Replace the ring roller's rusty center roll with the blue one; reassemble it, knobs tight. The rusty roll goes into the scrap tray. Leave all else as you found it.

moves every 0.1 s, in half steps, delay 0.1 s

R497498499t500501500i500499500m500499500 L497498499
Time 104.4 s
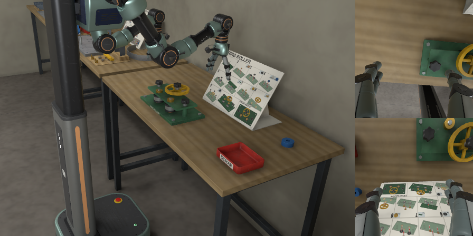C527 R556651666500600500449500586126t500425646i512574647m488574647e492619627 L479661742500600500552500414126t500575645i512426647m488426647e416629701

R498502504500520500500t500509500i500491500m500491500
R498510513500550500500t500512500i500488500m500488500
R498516517500574500500t500511499i500489499m500489499
R498520520500586500500t500508499i500490499m500490499
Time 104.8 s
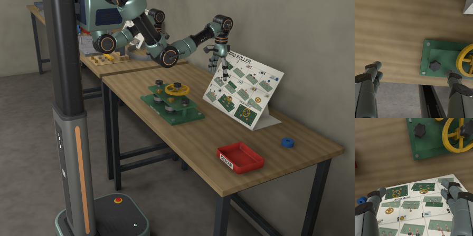C527 R556652668500600500472500596111t500435646i512563647m488563647e492619628 L479661742500600500552500414126t500575645i512426647m488426647e416629701

R498522522500592500500t500506500i500489500m500489500
R498520520500592500500t500506500i500488500m500488500
R498520520501592497500t500506500i500488500m500488500
R498520520501592497500t500507500i500488500m500488500
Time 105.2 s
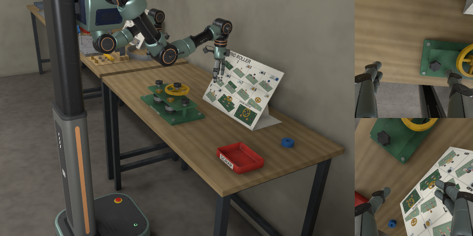C527 R556658673500600500540500592089t500444646i512550647m488550647e491618631 L479661743500600500552500414126t500575645i512426647m488426647e416629701

R498522520500592500500t500508500i500488500m500488500
R498520522500592500500t500509500i500495500m500495500
R498520522502592499500t500509500i500495500m500495500
R498520520502592499500t500509500
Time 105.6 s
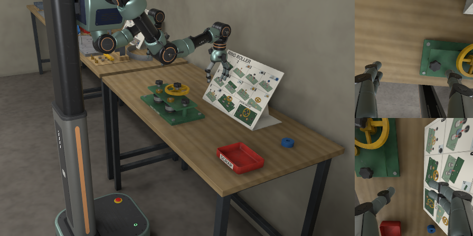C527 R556663678500600500590500544068t500453646i512538647m488538647e491617634 L479661742500600500552500414126t500575645i512426647m488426647e416629701

R498520520500594500500t500499500i500499500m500499500
R498520520500590500500t500505499i500493499m500493499
R498520522501590497500t500504500i500499500m500499500
R500520521501592497500t500507500i500496500m500496500
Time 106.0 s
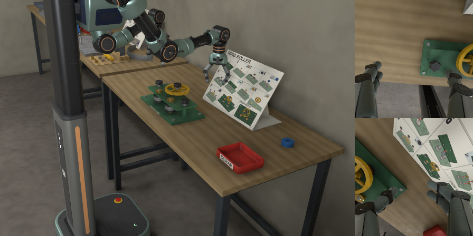C527 R556669683500600500594500466056t500460645i512533646m488533646e491615637 L479661742500600500552500414126t500575645i512426647m488426647e416629701

R498520520500592500500t500502500i500503500m500503500
R498520520500592500500t500501500i500502500m500502500
R498520522502592499500
R498520520502590499500
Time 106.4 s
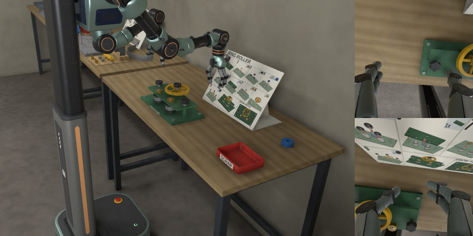C527 R557673688500600500557500418055t500463645i512535646m488535646e492613640 L479661743500600500552500414126t500575645i512426647m488426647e416629701

R498518517500582500500
R498512513499564498500
R497506506501542497500
R499500503502518499500
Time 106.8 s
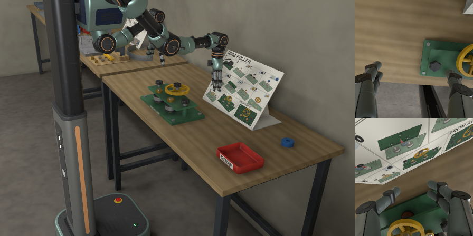C527 R556677691500600499506499400055t500463645i512535646m488535646e494610642 L479661743500600500552500414126t500575645i512426647m488426647e416629701

hold
hold
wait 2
R496498498
R495496496
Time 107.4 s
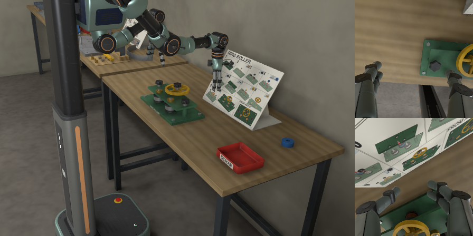C527 R557677691500600500501500400055t500463645i512535646m488535646e494610642 L479661743500600500552500414126t500575645i512426647m488426647e416629701

hold
hold
hold
B496500500
B485499498
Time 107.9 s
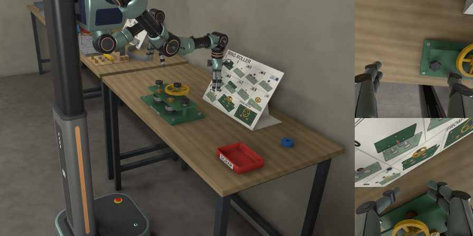C527 R556677691500600500501500400055t500463645i512535646m488535646e494610642 L479661742500600500552500414126t500575645i512426647m488426647e416629701

B470499497
B457498496
B447498494
B442498493
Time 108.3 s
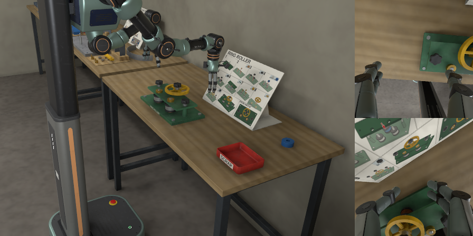C527 R548678685500600500501500400055t500463645i512535646m488535646e483611635 L471661737499600499551500414126t500575645i512426647m488426647e407629694

B444498494
B446498495
B455498495
B466498496
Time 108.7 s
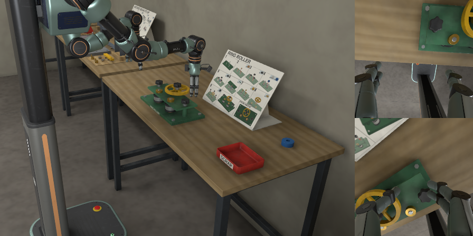C527 R526676667501600500499500400055t500463645i512535646m488535646e463610620 L450660720500600500549500413126t500575645i512426647m488426647e387629681

B480499498
hold
hold
hold
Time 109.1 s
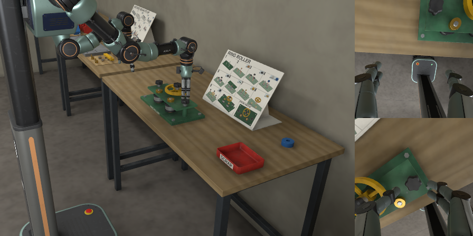C527 R518676660501600500498500400055t500463645i512535646m488535646e454610614 L442660714500600500549500413126t500575645i512426647m488426647e379629676

hold
hold
hold
hold
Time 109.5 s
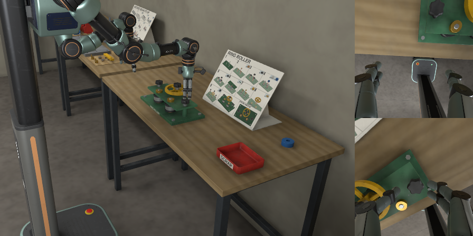C527 R519677661500600500498500400055t500463645i512535646m488535646e454611614 L444661715500600500549500413126t500575645i512426647m488426647e379629676

hold
hold
hold
R499500498 L511498507500532500500t500494500i500506500m500506500
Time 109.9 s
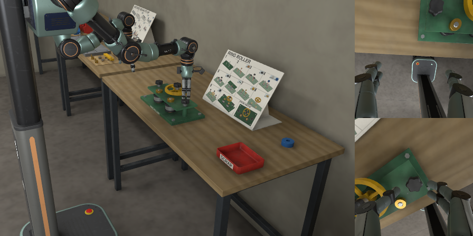C527 R518677661500600500498500400055t500463645i512535646m488535646e454610614 L443661715500600500549500413126t500575645i512426647m488426647e379629676

R495500496 L522498515500566500500t500488500i500512500m500512500
L529498518500582500500t500489500i500512500m500512500
L532498521500588500500t500491500i500511500m500511500
L534500520500590500500t500493500i500511500m500511500
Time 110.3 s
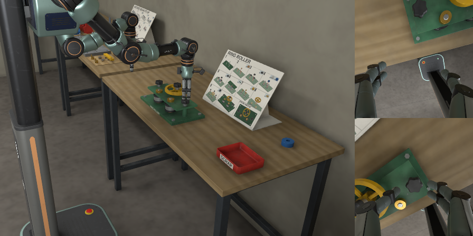C527 R518677661500600500498500400055t500463645i512535646m488535646e454611614 L448661718499600500510500400110t500564646i512437647m488437647e383628680

L535502517499592498500t500494500i500511500m500511500
R498498497 L534504515499592498500t500494500i500511500m500511500
L535506512502592499500t500493500i500511500m500511500
L533506509502592499500t500493500i500511500m500511500
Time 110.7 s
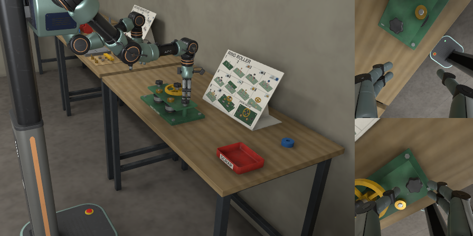C527 R519677661500600500498500400055t500463645i512535646m488535646e454611614 L456662722499600499443499418089t500556646i512450647m488450647e389625685

L533508506499592498500t500492500i500510500m500510500
L535512505499592498500t500491500i500505500m500505500
R497498499 L534514503500592500500t500491500i500504500m500504500
L533514502502592499500t500491500
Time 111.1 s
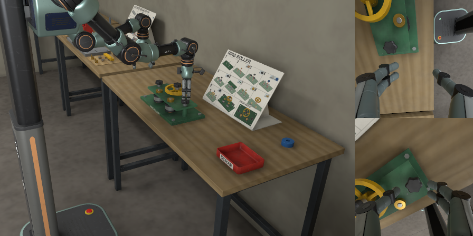C527 R519677661500600500498500400055t500463645i512535646m488535646e454611614 L464664724500600500403500474068t500547646i512462647m488462647e395622688

L534516499501592497500t500500499i500504499m500504499
L532518496500590500500t500492499i500509499m500509499
L533520493500592500500t500497500i500502500m500502500
L533520493499592498500t500489498i500505499m500505499
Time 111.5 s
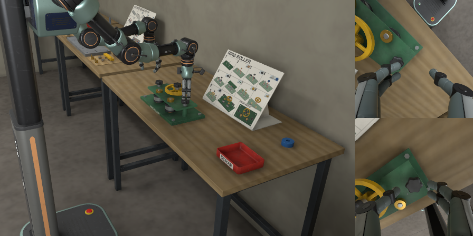C527 R518677661500600500498500400055t500463645i512535646m488535646e454611614 L473669724499600500413499550053t500538645i512468646m488468646e402618690

L533522493501592497500t500501500i500496500m500496500
L533522493502592499500t500502500
L533520493500590500500
L528516493499576498500
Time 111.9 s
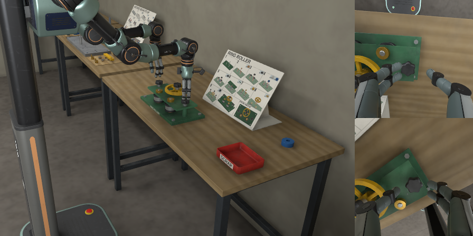C527 R518677661500600500498500400055t500463645i512535646m488535646e454611614 L480674723499600500458500591052t500536645i512466646m488466646e406614691

L519512494501556497500
L510506497502532499500
L501500497500510500500
hold
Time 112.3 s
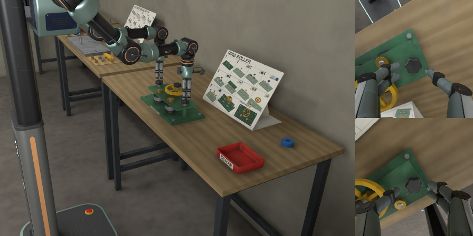C527 R519677661500600500498500400055t500463645i512535646m488535646e454611614 L485677722500600500501500600055t500537645i512465646m488465646e411610693

hold
hold
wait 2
L495496499
L495494499
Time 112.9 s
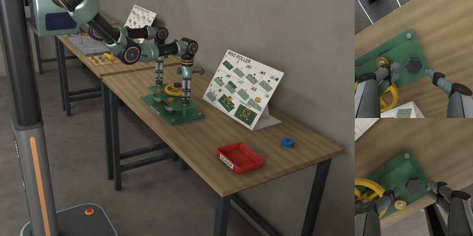C527 R519677661500600500498500400055t500463645i512535646m488535646e454611614 L485677722500600500501500600055t500537645i512465646m488465646e411610693

hold
hold
hold
R495514499 L496514498500502500500
R495528499 L495530496
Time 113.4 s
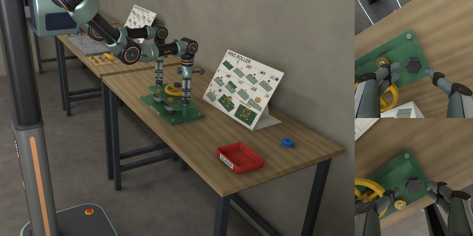C527 R518677661500600500498500400055t500463645i512535646m488535646e454611614 L484677722500600500501500600055t500537645i512465646m488465646e411611692

R495532499 L494534497
R497524499500502500500 L497526499
R499514498 L497514499
R499502498500500500500 L497502499
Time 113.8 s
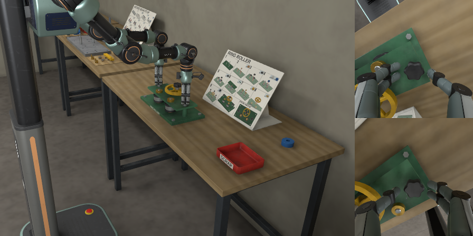C527 R518684661500600500498500400055t500463645i512535646m488535646e455610614 L484684722499600500502500600055t500537645i512465646m488465646e411610693

hold
hold
hold
Rt500504500i500496500m500496500 Lt500496500i500504500m500504500
Rt500505500i500495500m500495500 Lt500495500
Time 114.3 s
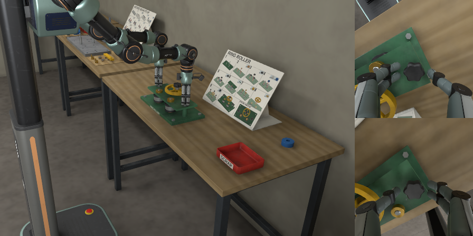C527 R518685661500600500498500400055t500463645i512535646m488535646e455610614 L484685722500600500502500600055t500537645i512465646m488465646e411610693

Rt500505500 Li500505500m500505500
Rt500505500i500495500m500495500 Lt500495500i500504500m500504500
Rt500505500i500495500m500495500 Lt500495500i500504500m500504500
Rt500505500i500495500m500495500 Li500504500m500504500
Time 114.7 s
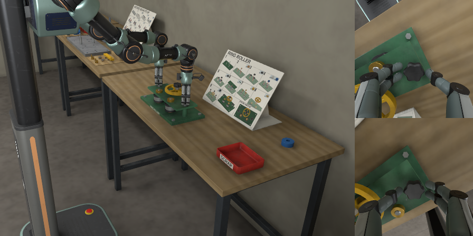C527 R518685661500600500498500400045t500469645i512530646m488530646e455610614 L484685722500600500502500600045t500532645i512469646m488469646e411610693

Rt500505500i500495500m500495500 Lt500495500i500504500m500504500
Rt500505500i500496500m500496500 Lt500495500i500504500m500504500
Rt500505500i500495500m500495500 Lt500496500i500504500m500504500
Rt500504498i500497499m500497499 Lt500501500i500504500m500504500
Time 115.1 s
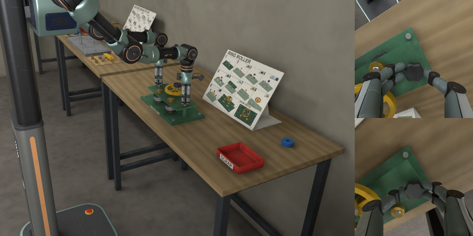C527 R518685661500600500498500400034t500474646i512525647m488525647e455610614 L484685722500600500502500600034t500526645i512474646m488474646e411610693

Rt500513495i500490497m500490497 Lt500496499i500502500m500502500
Rt500522491i500483494m500483494 Lt500486496i500509498m500509498
Rt500524490i500482494m500482494 Lt500477491i500515495m500515495
Ri500482494m500482494 Lt500475490i500518494m500518494
R496496498500498500500m500481494 L496498498501498497500t500475490i500519494m500519494
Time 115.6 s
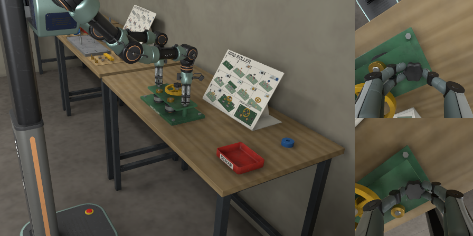C527 R518685661500600500498500400030t500476645i512524646m488524646e455610614 L484685722500600500502500600030t500524645i512476646m488476646e411610693

R496496498500484500500t500523491 L496496498502486499500
R497496499500468500500 L498496497500468500500
R497496499500450500500 L498496497500448500500
R496496498502432499500 L496496498500432500500
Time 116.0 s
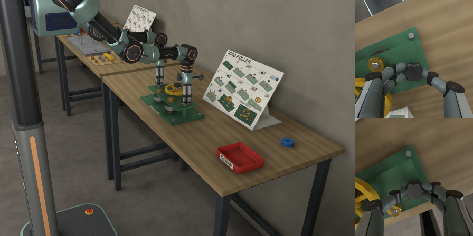C527 R518685661499600499515499401030t500476645i512524646m488524646e455610614 L484685722500600500485500599030t500524645i512476646m488476646e411610693

R496496498502412499500 L498496497500416500500
R496496498500394500500 L499496498500400500500
R497496499500386500500 L499496498499392498500
R497496499500388500500 L499496498499392498500
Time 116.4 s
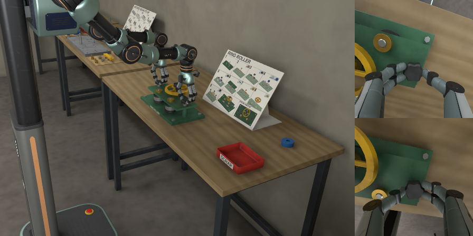C527 R518685661500600499576499435030t500476645i512524646m488524646e455610614 L484685722500600500426500567030t500524645i512477646m488476646e411610693

R496496498500386500500 L499496498500392500500
R496496498500386500500 L499496498500392500500
R496496498501386502500 L499496498500392500500
R496496498501386502500 L497496499500392500500
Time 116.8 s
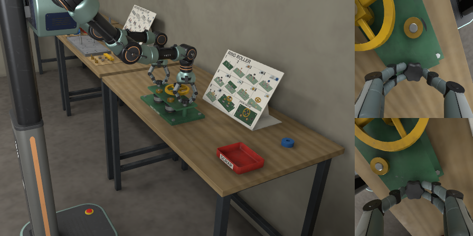C527 R518685661500600500597500525030t500476645i512524646m488524646e454611614 L484685722500600500402500482030t500524645i512477646m488476646e411610693

R496496498500384500500 L497496499500392500500
R496496498500384500500 L498496501500390500500
R496496498500384500500 L498496501500390500500
R496496498500388500500 L497496499500394500500
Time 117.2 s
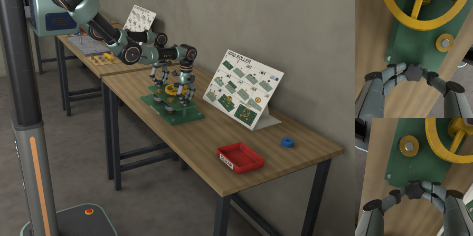C527 R518685661500600500552499585030t500476645i512524646m488524646e454611614 L484685722500600500438500421030t500524645i512477646m488476646e411610693

R496496498500388500500 L497496499502394499500
R496496498497386499500 L496496500500392500500
R496496498499384498500 L496496500499390498500
R496496498500384500500 L496498500500390500500
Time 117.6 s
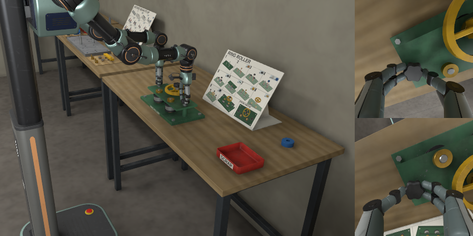C527 R518685661500600500469500595030t500476645i512524646m488524646e454611614 L484684722500600500515500401030t500524645i512477646m488476646e411610693

R496496498500388500500 L496496500500394500500
R497496499498388501500 L496496500500394500500
R497496499500388500500 L496496500500394500500
R496496498500386500500 L496496500499392498500
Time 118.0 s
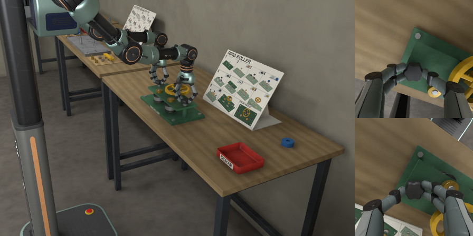C527 R518685661499600500408499538030t500476645i512524646m488524646e455611614 L484684722500600500582500443030t500524645i512477646m488476646e411610693

R496496498499388498500 L495496499499394498500
R497496499499396498500 L495496499500402500500
R497496499500434500500 L496498498500438500500
L496498498500476500500
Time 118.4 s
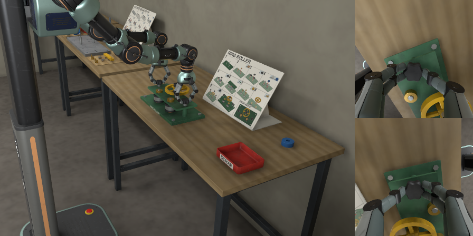C527 R518685661500600500408499462030t500476645i512524646m488524646e455610614 L484684722500600500599500514030t500524645i512477646m488476646e411610693

R496496498
hold
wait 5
L494496497
hold
